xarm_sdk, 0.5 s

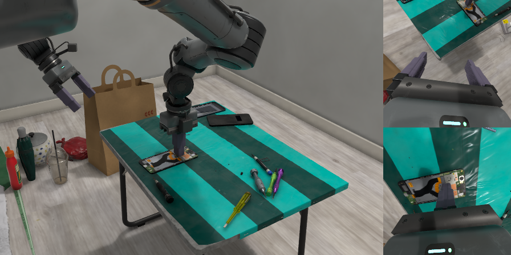R 437 -51 19, 0 0 -100, 95 -32 0, 0. L 365 260 117, 27 -58 -76, -90 -43 0, 94. Base. Camera -359 -697 637, 70 53 -47, 60 -80 0
right.set_servo_cartesian([436.6, -51.2, 19.2, -179.8, -0.1, 71.1])
right.set_gripper_position(0)
left.set_servo_cartesian([365.4, 260.0, 116.8, 179.9, -40.1, -64.7])
left.set_gripper_position(850)
base.move(0.0, 0.0, 0.0)

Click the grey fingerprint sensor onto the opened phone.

right.set_servo_cartesian([437.6, -54.0, 26.2, -179.8, -0.1, 70.6])
right.set_gripper_position(2)
left.set_servo_cartesian([365.6, 259.9, 117.0, 179.9, -40.1, -64.7])
